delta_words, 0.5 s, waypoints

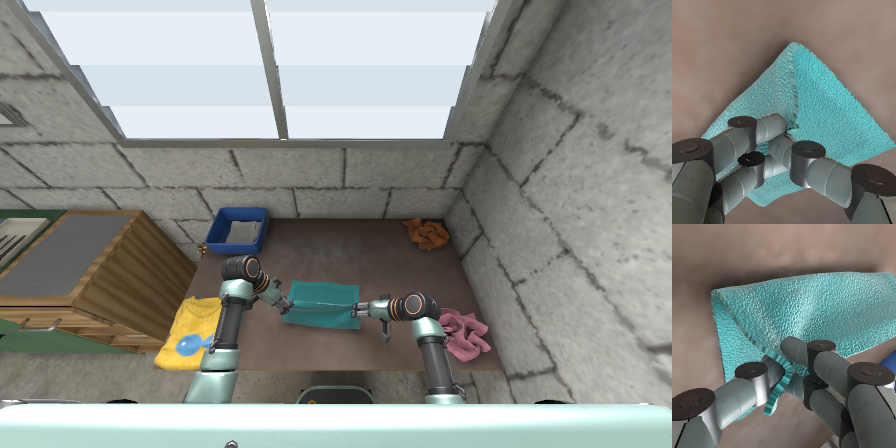R 70 748 248, -62 75 21, -78 -62 -8, 0, tips 0 -7 146, 12 6 148, -12 2 147. L -160 730 270, 34 94 -2, -54 21 82, 0, tips 0 -1 140, 12 -7 146, -12 0 143. Base. Head 0 50. Camera 826, 0 77 64, 100 0 0

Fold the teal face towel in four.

R down 11 away 32 tipaway 1 cw 1 tipright 1t500532478i500472483m500475485 L left 1 down 17 away 38 tipnear 1 tipleft 5 open 1t500483489i500522488m500516491 B500500500 E500500
